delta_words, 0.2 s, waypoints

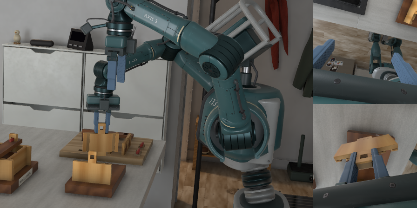R -159 479 1762, -1 100 0, 97 1 23, 26. L -88 233 1336, 0 100 0, 12 0 99, 110. Base. Camera 1545, 1 21 98, 100 -7 0

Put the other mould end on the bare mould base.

R right 8 down 7 near 24 tipnear 1 cw 15 close 26 L right 0 B500500500
